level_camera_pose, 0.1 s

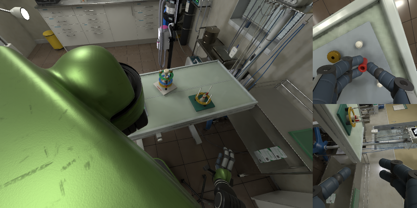R 342 614 103, 46 17 87, 8 -99 15, 49, tips 0 -34 145, 12 33 146, -12 33 146. L -414 765 733, -2 100 -7, 27 7 96, 4, tips 0 10 145, 12 -11 147, -12 -10 146. Base. Head 52 57. Camera 812, 0 84 55, 100 0 0
R586654276546517587508401515049t500500500i500500500m500500500 L397691433498600493527507596004t500500500i500500500m500500500 B500500500 E500500

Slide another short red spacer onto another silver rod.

L397686433498600493527507596000t500495498i500504499m500504499
